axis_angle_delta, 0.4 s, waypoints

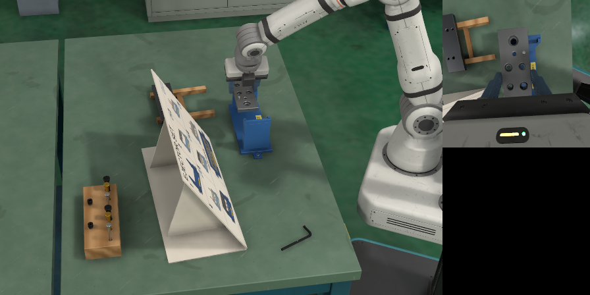R 545 50 978, 18 -33 -93, -88 -48 -1, 56. Base. Camera 45 1618 2195, 25 -71 -66, -94 -35 1

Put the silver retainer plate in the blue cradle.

position: -2.6 0.3 -0.5; rotation: -0.05 0.13 0.99 0.5; gripper: 4.6
